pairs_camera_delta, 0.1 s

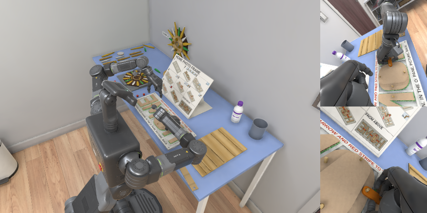R 78 144 1422, -2 75 67, 82 -37 43, 16, tips 17 25 106, 17 69 108, 6 43 71, -10 41 62, -22 40 56. L -33 -85 1405, 0 75 66, -82 -37 43, 56, tips 15 2 124, 15 -95 125, 6 -44 74, -10 -40 66, -21 -39 60. Base. Camera 1068, 0 -75 -66

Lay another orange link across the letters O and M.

R: position x=+0 y=+0 z=-1 grip=+1 thumb thumb_x=+0 thumb_y=-1 thumb_z=+1 index index_x=+0 index_y=+0 index_z=+0 middle middle_x=+0 middle_y=+1 middle_z=+2 ring ring_x=+0 ring_y=+0 ring_z=+3 little little_x=+1 little_y=+0 little_z=+1 | L: position x=+0 y=+0 z=+0 grip=-1 thumb thumb_x=+0 thumb_y=+0 thumb_z=+0 index index_x=+0 index_y=+0 index_z=+0 middle middle_x=+0 middle_y=+0 middle_z=+0 ring ring_x=+0 ring_y=+0 ring_z=+0 little little_x=+0 little_y=+0 little_z=+0 | base forward=+0 left=+0 turn_left=+0.0
